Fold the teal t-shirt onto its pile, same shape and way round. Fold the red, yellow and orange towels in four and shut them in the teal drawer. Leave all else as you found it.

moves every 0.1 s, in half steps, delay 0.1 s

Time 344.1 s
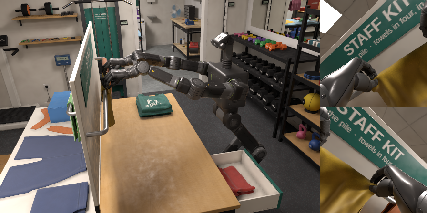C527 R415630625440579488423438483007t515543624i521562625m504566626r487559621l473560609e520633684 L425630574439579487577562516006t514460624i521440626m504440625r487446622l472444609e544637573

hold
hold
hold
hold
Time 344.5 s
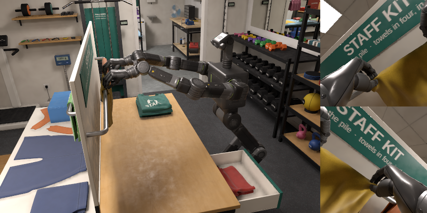C527 R415630625440579487423438483005t515544624i521562625m504565626r487559621l473560610e520633684 L425630574439579487577562516006t514460624i521440626m504440625r487446622l472444609e544637573

hold
hold
hold
hold
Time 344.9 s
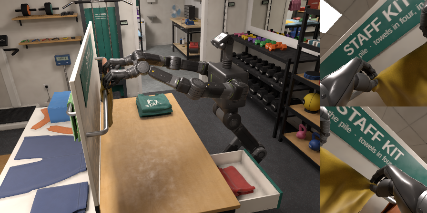C527 R415630625440579487423438483004t515544623i521562625m504565626r487559621l473560610e520633684 L425630574439579487577562516006t514460624i521440626m504440625r487446622l472444609e544637573

hold
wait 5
R497506503 L498504502
R497504503
R499504504 L500502502
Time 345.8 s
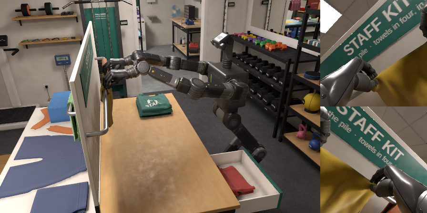C527 R415630625440579487423438483004t515545623i521562625m504564626r487559621l473560610e520633684 L425630574439579487577562516006t514460624i521440626m504440625r487446622l472444609e544637573

R501502504 L502500502
R501500504 L502498502
R503498505 L503496503
R505496503 L505494503
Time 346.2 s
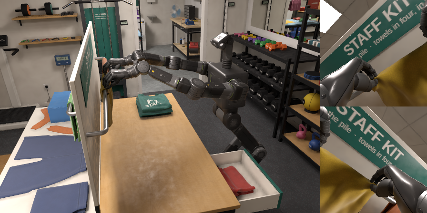C527 R415630625440579487423438483003t515546623i521562625m504563625r487559621l473560610e519633685 L425630574440579487577562516005t514459624i521440626m504440625r487446622l472444609e544637573

R505494503 L505492503
R507492506 L507490504
R509490506 L509490504
R509490506 L509490504
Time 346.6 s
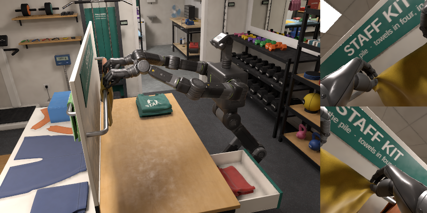C527 R415629626440579488423439483002t515546623i521562625m504562625r487559621l473560610e518633687 L425629574440579487577561516003t514458624i521441626m504440625r487447621l472444609e545636572

R512490503 L509490504
R509492504e503494505 L510490502
R509492504e502492502 L507490504
R507492506 L507492506
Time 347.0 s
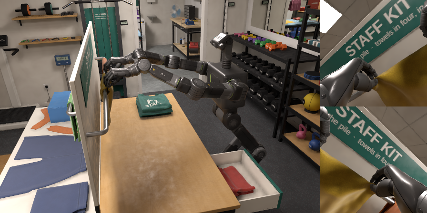C527 R417628626440579488423439483001t515546623i521562625m504562625r487559621l473560610e518632689 L426628574440579487577561517003t514458624i521441626m504440625r487447621l472444609e546636571

R507494506 L507492506
R507494506
L505494503
hold
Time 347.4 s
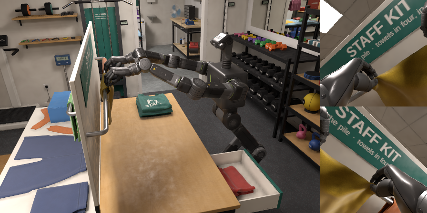C527 R417627626440579488423439483001t515546623i521562625m504562625r487559621l473560610e518631690 L427627575440579487577561517003t514458624i521441626m504440625r487447621l472444609e546635570

R505498503
hold
hold
hold
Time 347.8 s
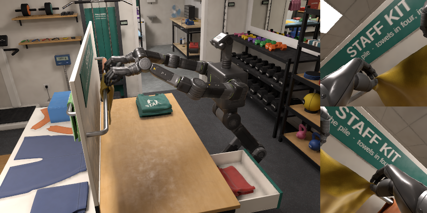C527 R417627626440579488423439483001t515546623i521562625m504562625r487559621l473560610e518631690 L427626575440579488577561517003t514458624i521441626m504440625r487447621l472444609e546635570

hold
hold
hold
hold
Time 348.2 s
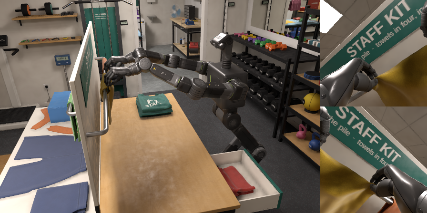C527 R417627626440579488423439483001t515546623i521562625m504562625r487559621l473560610e518631690 L427626575440579487577561517003t514458624i521441626m504440625r487447621l472444609e546635570

hold
hold
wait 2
R511488505 L511486505
R519478506t503516493i500491497m500496498r500499500 L519476506t503482492i500512496m500505498r500501499e510486494
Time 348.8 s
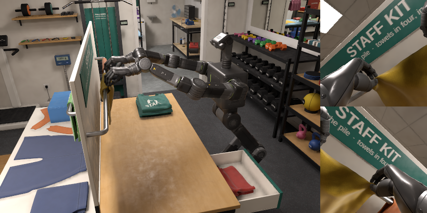C527 R417627626440579488423439483001t515546623i521562625m504562625r487559621l473560610e518631690 L427627575440579487577561517003t514458624i521441626m504440625r487447621l472444609e546635570

R526470510t504527486i499485494m500493497r500498499 L525470506t504471486i499518493m500508497r501502499
R530472513t505529484i499483494m500492497r501497499 L529472506t505468483i499520492m501509496r501503499
R530476513 L531476509
R532478511t505528484 L533480507
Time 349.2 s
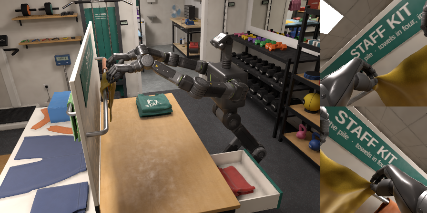C527 R422622627440579487423438483000t515548623i521562625m504561625r488557620l473560610e517629694 L431622575440579487577562517002t514457623i521441626m504440625r488449620l472444609e549633567

R536480512 L538480506m500509496
R542482513 L543480508r500499500
R548486515t505528484l500499500e497490540 L547482508
R552486516m501492497e499486541 L553484510
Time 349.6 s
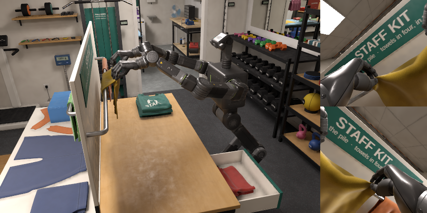C527 R429618629440579488423438484000t515548623i521562625m503561625r488555620l473560610e516627701 L439618576440579487577562517001t515457623i522441626m504440625r488450620l472444609e552632562

R551488517 L555488510r500501500
R553490518 L555492512
R555498518i499482493 L557498512
R557502519 L558502515r500499500e529500470
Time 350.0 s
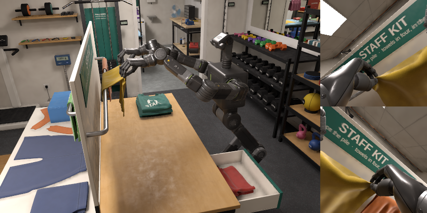C527 R439616632439579487423438483000t515548623i521562625m504561625r488555620l473559609e516625710 L450616578440579487577562517001t515457623i522441626m504440625r488450620l472444609e558632555

R559508521 L560508517e531500470
R560512524 L562510518
R560516524 L562516518r500501500
R558520523e502502537 L560518517
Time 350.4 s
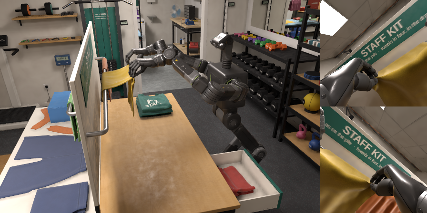C527 R451618636439579487423438484000t515548623i521562625m504561625r488555620l473559609e515625719 L462618581439579487577562517001t515457623i522441626m504440625r488449620l472444609e565633548

R556524525e502502535 L557522519
R554524526e502504535 L555524518
R550528525 L553528520r500499500
R547532527501500496500 L548532523501500496500
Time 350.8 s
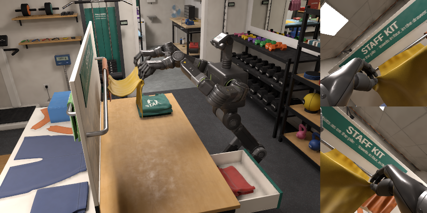C527 R463623641439578487423438484000t515548623i521562625m504561625r488555620l473559609e516626727 L474623584439579487577562517001t515457623i522441626m504440625r488450620l472444609e571635543

R545538528 L546538524
R543542530501500496500 L543542526501500496500r500501500
R538546531 L539546529
R536548531501500496500e501516531 L537548529499500496500e507508495
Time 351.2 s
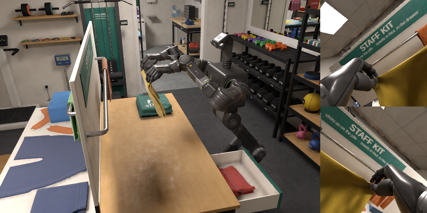C527 R472631646441580487422439483000t515548623i521562625m504561625r488555620l473559609e516629733 L484631589441580488578561517001t515457623i522441626m504440625r488449620l472444609e574638540

R530550529e502516529 L531548527r500499500e505508497
R527548528501500496500 L527548526501500496500e501514494
R521548525501500494500 L522550523501500494500e497516497
R517546524502502492500 L518546522502500492500r500501500e493508503
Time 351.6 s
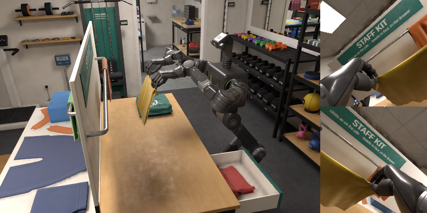C527 R479642652442581487421441483000t515548623i521562625m504561625r488555620l473559609e516633740 L490642595442581488579559517001t515457623i522441626m504440625r488450620l472444609e575641539

R516544522502500490500 L516544522502500490500e491510502
R514544521502500490500 L516544520502500490500e489514504
R514544521502500490500 L514544519502500490500r500499500e489512506
R512542519502500492500 L512540519502500492500e488508508
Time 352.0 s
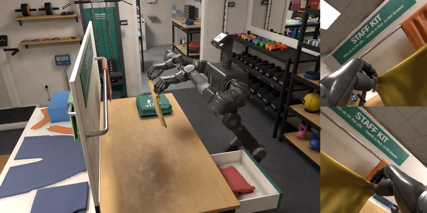C527 R482652656447584489418446482000t515548623i521562625m504560625r488555620l473559609e516638744 L493652599447584489583554518001t515457623i522441626m504440625r488450620l472444609e573644539

R510542519504500493500 L510542519502500492500
R508540518502500492500 L509540516502500492500r500501500
R507540516502500492500 L507540516502500492500
R507536516502500492500 L505536515500500492500
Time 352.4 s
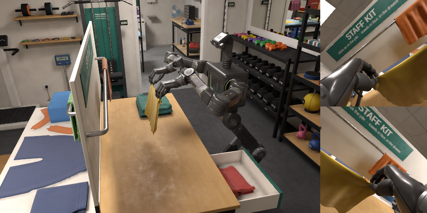C527 R484662660452587490415451482000t515548623i521562625m504560625r488555620l473559609e516642748 L495661603452587490585549519001t515457623i522441626m504441625r488449620l472444609e570646540

R505532513501500494500 L505532513499500494500r500499500
R503532513501500494500 L503532513501500494500
R502530511501500494500 L504530511501500494500
R502526511 L502526509501500494500r500501500
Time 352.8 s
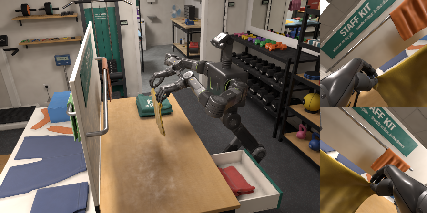C527 R485669663457590491412456481000t515548623i521562625m504560625r488555620l473559609e517646750 L496669606457590491588544519001t515457623i522441626m504441625r488449620l472444609e568649542

R501516506500500498500 L501514504
hold
Lr500499500
R504496501
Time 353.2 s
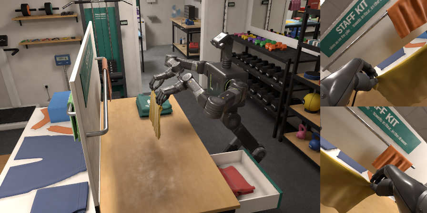C527 R484674664459591491412458481000t515548623i521562625m504560625r488555620l473559609e517649752 L496673607459591491589542519001t515457623i522441626m504441625r488450620l472444609e567651542

hold
Lr500501500
hold
hold
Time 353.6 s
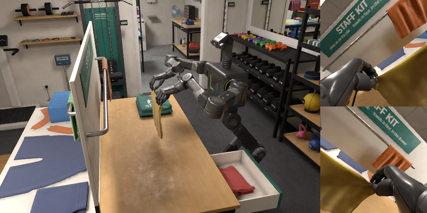C527 R485673664459591491411458481000t515548623i521562625m504560625r488555620l473559609e517649752 L496673607459591491589542519001t515457623i522441626m504441625r488449620l472444609e567651542

Lr500499500
hold
hold
Lr500501499
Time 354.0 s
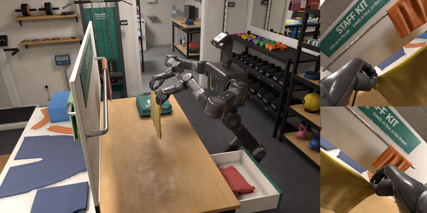C527 R485673664459591491411458481000t515548623i521562625m504560625r488555620l473559609e517649752 L496673607459591491589542519001t515457623i522441626m504441625r488449620l472444609e567651542

hold
hold
hold
hold
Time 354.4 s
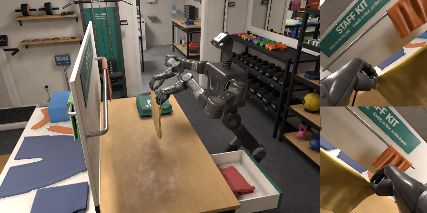C527 R485673664459591491412458481000t515548623i521562625m504560625r488555620l473559609e517649752 L496673607459591491589542519001t515457623i522441626m504441625r488450620l472444609e567651542

hold
hold
hold
hold
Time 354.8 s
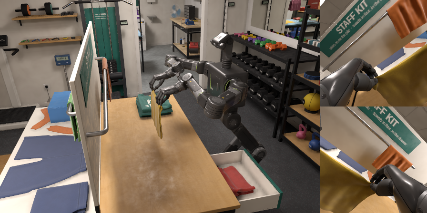C527 R485673664459591491412458481000t515548623i521562625m504560625r488555620l473559609e517649752 L496673607459591491589542519001t515457623i522441626m504441625r488450620l472444609e567651542

hold
hold
hold
hold
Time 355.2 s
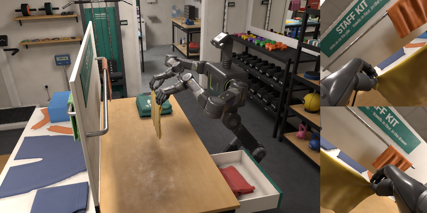C527 R485673664459591491412458481000t515548623i521562625m504560625r488555620l473559609e517649752 L496673607459591491589542519001t515457623i522441626m504441625r488450620l472444609e567651542

hold
hold
hold
hold
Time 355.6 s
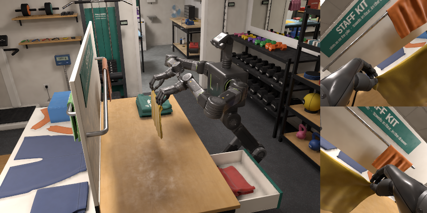C527 R485673664459591491412458481000t515548623i521562625m504560625r488555620l473559609e517649752 L496673607459591491589542519001t515457623i522441626m504441625r488450620l472444609e567651542

hold
hold
hold
hold
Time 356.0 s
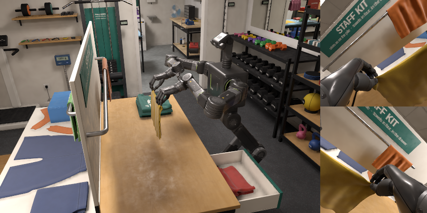C527 R485673664459591491412458481000t515548623i521562625m504560625r488555620l473559609e517649752 L496673607459591491589542519001t515457623i522441626m504441625r488450620l472444609e567651542

hold
hold
hold
hold
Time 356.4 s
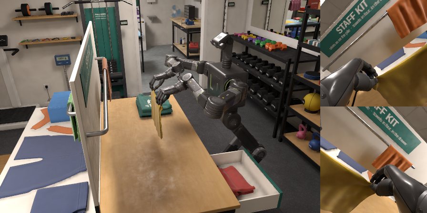C527 R485673664459591491412458481000t515548623i521562625m504560625r488555620l473559609e517649752 L496673607459591491589542519001t515457623i522441626m504441625r488450620l472444609e567651542

hold
hold
hold
R513504507500500498500 L513502507500502498500e500496502
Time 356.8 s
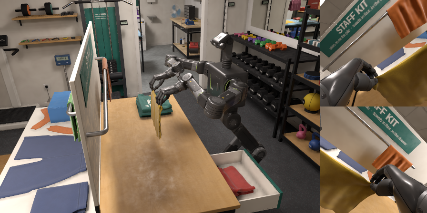C527 R485673664459591491412458481000t515548623i521562625m504560625r488555620l473559609e517649752 L496673607459591491589542519001t515457623i522441626m504441625r488450620l472444609e567651542

R523508515501498496500e507496514 L524508513501502496500e500494500
R529510519501498494500 L531510517501502496500
R528510521501498494500 L531510519501504494500
R528516521501496494500 L529516519501504494500
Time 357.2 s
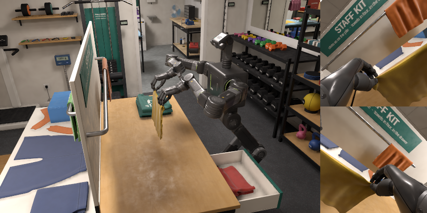C527 R488675666461592491411460480000t515548623i521562625m504560625r488555620l473559609e519648754 L499675609461592492590540518001t515457623i522441626m504441625r488450620l472444609e566650543

R526516520503496495500 L529516519501504494500
R525516518504496493500 L527516518500504492500
R525518518502496492500 L527516518500504492500
R524518520502496492500 L525518516502504492500
